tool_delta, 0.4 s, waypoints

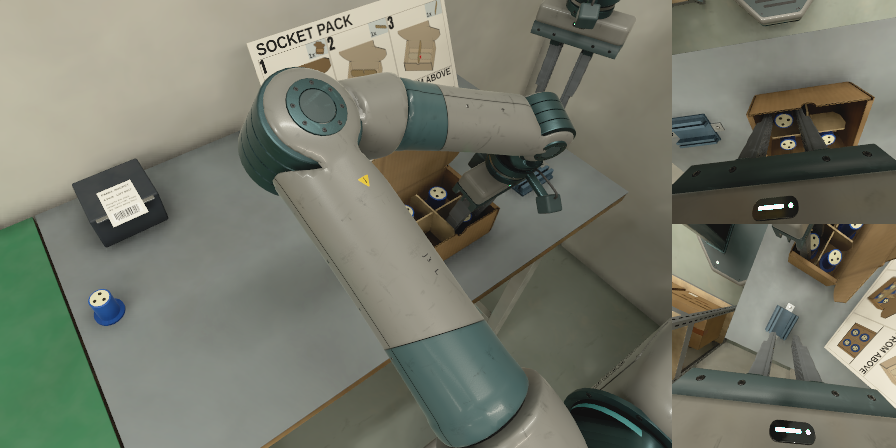R 371 513 684, 0 100 0, -82 0 58, 30. L 226 651 540, -15 97 21, -82 0 -57, 43. Base. Camera 694, 0 78 63, 100 0 0

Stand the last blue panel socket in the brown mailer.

R500500500 L477530432499500498500
